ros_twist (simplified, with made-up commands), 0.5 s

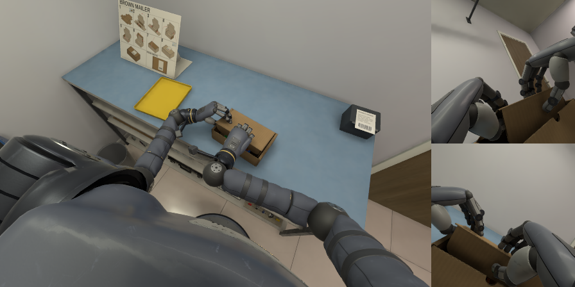R 465 105 905, 65 0 -76, 75 -12 64, 28, tips 16 25 124, 21 67 125, 4 69 125, -13 69 121, -27 65 109. L 510 164 908, 26 -87 -41, -30 33 -89, 2, tips 12 -31 124, 21 -49 124, 4 -48 123, -13 -46 121, -27 -49 109. Base. Head 26 60. Camera 110 30 1452, 45 22 -87, 44 -90 0

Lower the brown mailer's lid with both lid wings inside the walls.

right_twist: {linear: {x: -0.001, y: 0.002, z: 0.004}, angular: {x: 0.04, y: 0.17, z: -0.01}}
right_gripper: {position: 0.037}
right_thumb: {thumb_x: 0.000, thumb_y: -0.017, thumb_z: 0.000}
right_index: {index_x: 0.001, index_y: 0.015, index_z: 0.001}
right_middle: {middle_x: 0.000, middle_y: 0.017, middle_z: 0.002}
right_ring: {ring_x: 0.000, ring_y: 0.009, ring_z: 0.000}
right_little: {little_x: 0.000, little_y: 0.009, little_z: 0.000}
left_twist: {linear: {x: 0.003, y: 0.025, z: -0.007}, angular: {x: 0.00, y: 0.00, z: 0.00}}
left_gripper: {position: 0.011}
left_thumb: {thumb_x: -0.001, thumb_y: 0.090, thumb_z: 0.040}
left_index: {index_x: 0.004, index_y: -0.045, index_z: 0.021}
left_middle: {middle_x: -0.002, middle_y: -0.040, middle_z: 0.021}
left_ring: {ring_x: -0.002, ring_y: -0.016, ring_z: 0.006}
left_little: {little_x: 0.000, little_y: -0.011, little_z: 0.000}
cmd_vel: {linear: {x: 0.000, y: 0.000}, angular: {z: 0.000}}
head: {pan: 0.00, tilt: 0.00}
